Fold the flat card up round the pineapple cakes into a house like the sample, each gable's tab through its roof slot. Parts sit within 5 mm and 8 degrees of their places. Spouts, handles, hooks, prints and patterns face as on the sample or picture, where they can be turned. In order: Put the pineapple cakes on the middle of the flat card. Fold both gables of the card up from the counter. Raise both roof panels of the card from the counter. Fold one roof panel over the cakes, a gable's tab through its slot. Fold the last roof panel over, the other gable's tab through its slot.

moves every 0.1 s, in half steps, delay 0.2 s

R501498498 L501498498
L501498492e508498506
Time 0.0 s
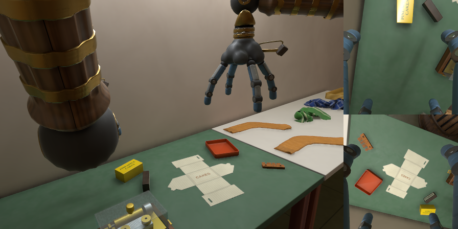C518 R554542419500600500401500488196t500390679i609500679m500609679r391500679e647482374 L424565412500600500599500512196t500610679i610500679m500390679r390500679e465528322

L503498484e524502504
L502498479e540502509
L502496479e551498513
L504498480e548496514
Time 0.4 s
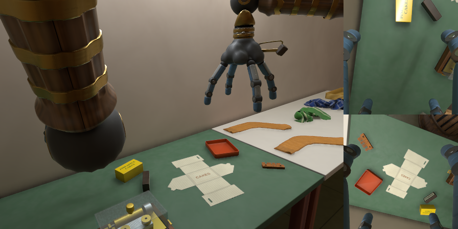C518 R554542419500600500401500488196t500390679i609500679m500609679r391500679e647482374 L424565410500600500599500512196t500610679i610500679m500390679r390500679e470529322

L504500486e528496510
Le509498508
hold
hold
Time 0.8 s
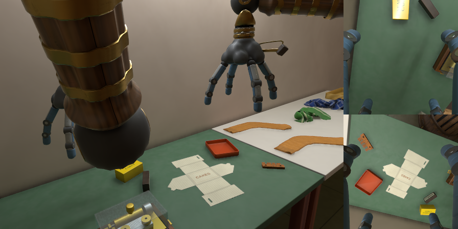C518 R554542419500600500401500488196t500390679i609500679m500609679r391500679e647482374 L425565407500600500599500512196t500610679i610500679m500390679r390500679e476529323

hold
hold
L500496496
hold
L502498496
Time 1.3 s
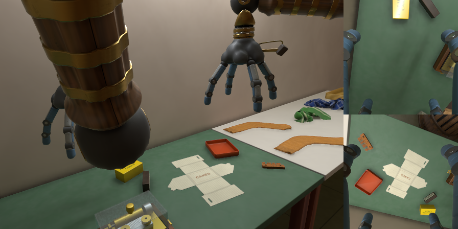C518 R554542419500600500401500488196t500390679i609500679m500609679r391500679e647482374 L425565408500600500599500512196t500610679i610500679m500390679r390500679e477529324

hold
hold
hold
B504495500
B511486500
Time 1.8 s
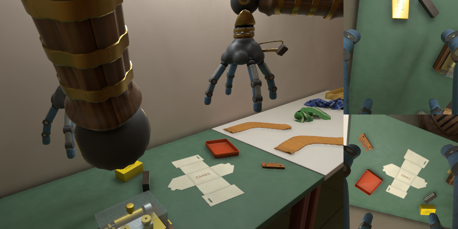C518 R554542419500600500401500488196t500390679i609500679m500609679r391500679e647482374 L425565407500600500599500512196t500610679i610500679m500390679r390500679e477529323

B520475500
B527465499
B533457499
B536453499
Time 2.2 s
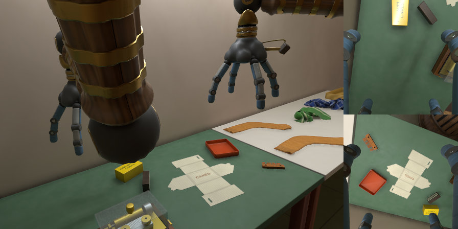C518 R559542425501600500401501488196t500390679i609500679m500609679r391500679e652482379 L430565413501600500599499512196t500610679i610500679m500390679r390500679e482529329

B537453499
B535455499
B531461500
B525469500
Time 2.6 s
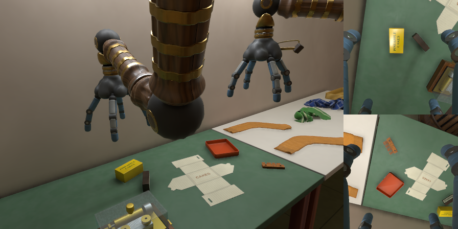C518 R580542444500600500401500489196t500390679i609500679m500609679r391500679e671482396 L451565433500600500599500511196t500610679i610500679m500390679r390500679e500529346

B517479500
B508489500
hold
hold
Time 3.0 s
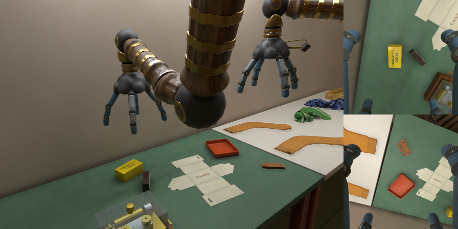C518 R591542455500600500401500489196t500390679i609500679m500609679r391500679e683482409 L462565444500600499599500511196t500610679i610500679m500390679r390500679e513529359

hold
hold
hold
hold
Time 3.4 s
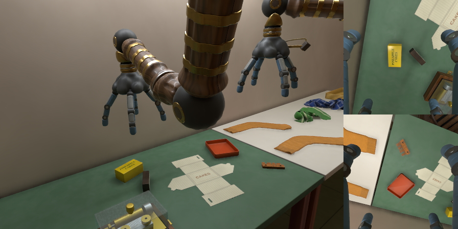C518 R590542454500600500401500489196t500390679i609500679m500609679r391500679e684482409 L461564442500600500599500511196t500610679i610500679m500390679r390500679e513529359

hold
hold
hold
hold
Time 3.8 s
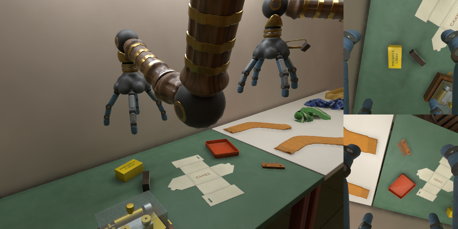C518 R591542455500600500401500489196t500390679i609500679m500609679r391500679e684482409 L462565444500600500599500511196t500610679i610500679m500390679r390500679e513529360

hold
L502498501500502500500
L501494503502504501500
L500492504502504501500
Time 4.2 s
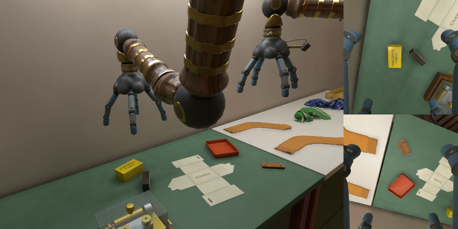C518 R591542454500600500401500489196t500390679i609500679m500609679r391500679e684482409 L462565443500600500599500511196t500610679i610500679m500390679r390500679e513529359

L502490505501506503500
L503488508501510503500e492496508
L502486512503512503500e488496508
L501486513503514503500e490494509
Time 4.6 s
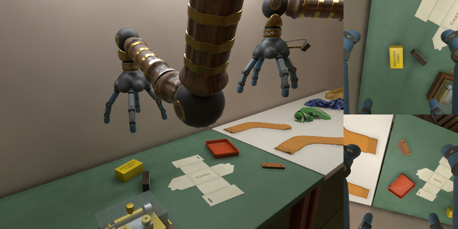C518 R591542455500600500401500489196t500390679i609500679m500609679r391500679e684482409 L462563445499600501600501507196t500610679i610500679m500390679r390500679e513529360

L503484514503516503500e492494509
L506480516503518503500e489494510
L505478518505520504500e487494510
L505478519505520504500e487492510
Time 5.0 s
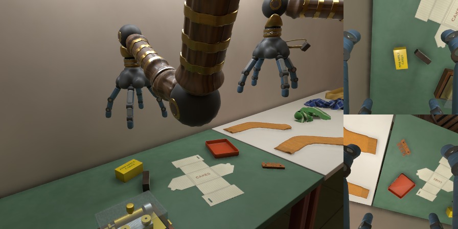C518 R591542455500600500401500489196t500390679i609500679m500609679r391500679e684482409 L462560449496600503600504495196t500610679i610500679m500390679r390500679e511528361

L507478520504522506500e484492511
L507476520504524506500e484492511
L507474520504526506500e483492510
L508474521503530508500e482492512
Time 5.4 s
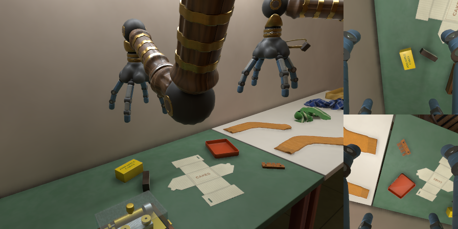C518 R591542455500600500401500489196t500390679i609500679m500609679r391500679e684482409 L463555454493600506597508479196t500610679i610500679m500390679r390500679e508528362

L508476521502530510500e481492509
L511478520501530509500e479492508
L512478518501534509500e476490509
L512478518501536509500e477492508
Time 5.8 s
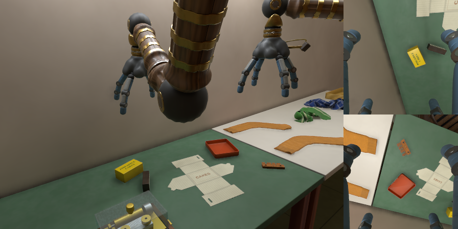C518 R591542455500600500401500489196t500390679i609500679m500609679r391500679e684482409 L465550459488599510590515458196t500610679i610500679m500390679r390500679e505527363

L512478518500536511500e475492507
L515482515500536511500e473492506
L516484513498536510500e474492504
L515486511497538512500e474490504
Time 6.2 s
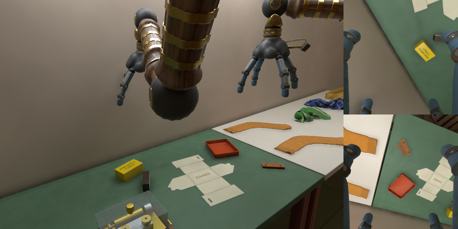C518 R591542455500600500401500489196t500390679i609500679m500609679r391500679e684482409 L467546464483598513573521435196t500610679i610500679m500390679r390500679e500525364

L516490509494540513500e471490501
L515494506494540513500e470492500
L515496505494542513500e470492500
L516496503493544512500e468490499
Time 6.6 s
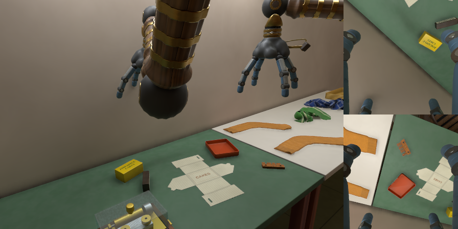C518 R591542455500600500401500489196t500390679i609500679m500609679r391500679e684482409 L471544466478596515549524416196t500610679i610500679m500390679r390500679e494524363

L512490503493544510500e461486500
L506480502496544509500e454484502
L501470503497544507500e446480503
L498466499498542506500e443474501
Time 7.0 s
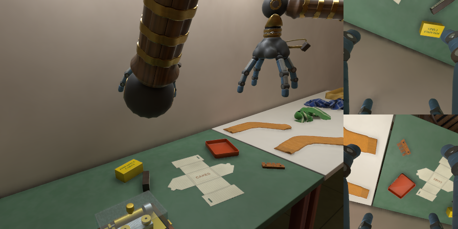C518 R591542455500600500401500489196t500390679i609500679m500609679r391500679e684482409 L473542468475595518516523404196t500610679i610500679m500390679r390500679e487523362

L493464495498542506500e440472498
L487466490498540504500e440472494
L483472484497536503500e439474489
L476480479497530503500e442476484
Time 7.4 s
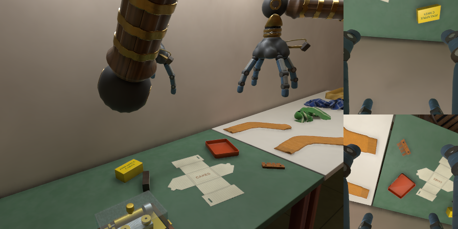C518 R591542455500600500401500489196t500390679i609500679m500609679r391500679e684482409 L473535468476594524483520404196t500610679i610500679m500390679r390500679e475518360

L474490474496526505500e445480476
L472496468496524505500e449482471
L471502466494524504500e453484469
L471506461494524504500e453482467
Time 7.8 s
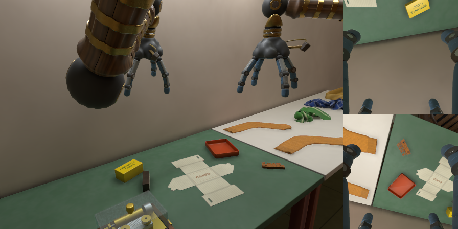C518 R591542455500600500401500489196t500390679i609500679m500609679r391500679e684482409 L468532464478594527460517410196t500610679i610500679m500390679r390500679e462514355

L474510458492522503500e455484463
L476512455492522503500e458484462
L477516453492520503500e460484461
L478518449490520502500e463484460
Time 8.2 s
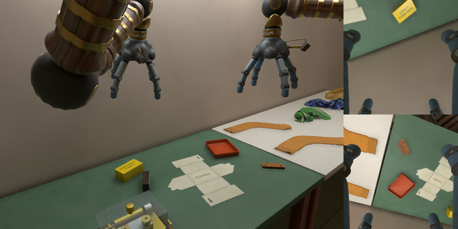C518 R591542455500600500401500489196t500390679i609500679m500609679r391500679e684482409 L461534455480594526444511418196t500610679i610500679m500390679r390500679e452511346

L481520448488520502500e466484462
L484522445489520500500e469484461
L487522444489518500500e470484459
L488524442490516498500e474486458
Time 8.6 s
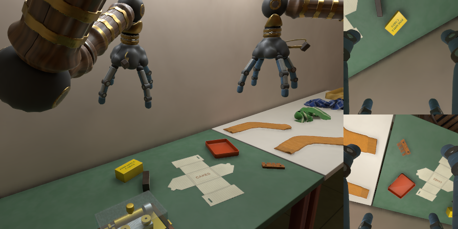C518 R591542455500600500401500489196t500390679i609500679m500609679r391500679e684482409 L457539444482596523432504427196t500610679i610500679m500390679r390500679e444509335

L490524443488516497500e476486459
L490524441488516497500e478486460
L495524441488516497500e480488461
L497524442489514495500e484490462
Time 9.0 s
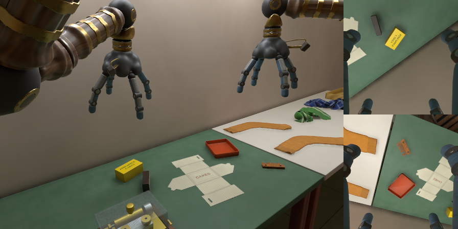C518 R591542454500600500401500489196t500390679i609500679m500609679r391500679e684482409 L454545432486597518423500437196t500610679i610500679m500390679r390500679e438506324

L498522445491512496500e485488463
L500520445491512496500e487488464
L501520446491512496500e490490467
L503520449491510496500e491492470
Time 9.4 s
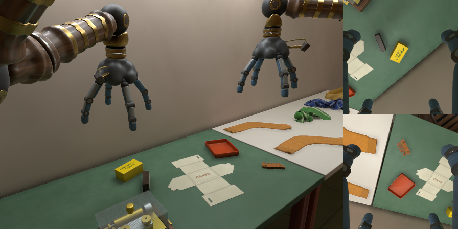C518 R590542455500600500401500489196t500390679i609500679m500609679r391500679e684482409 L453550420490599512416498445196t500610679i610500679m500390679r390500679e434504314

L504518451492510494500e492492473
L505516454492508494500e494492473
L506514457492508494500e497494477
L506512461493506495500e496494479
